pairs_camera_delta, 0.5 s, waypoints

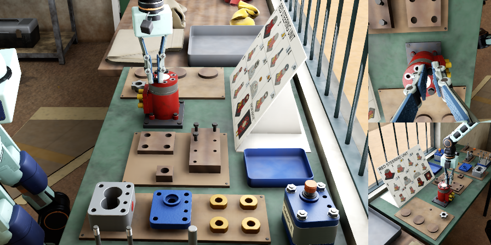R -78 -128 1253, 2 84 54, -98 11 -14, 12. Base. Camera 1527, -2 -85 -53

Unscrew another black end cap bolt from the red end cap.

position x=+6 y=-3 z=+2 rotation rx=-1.0 ry=-48.2 rz=-30.6 grip=-5 | base forward=+0 left=+0 turn_left=+0.0
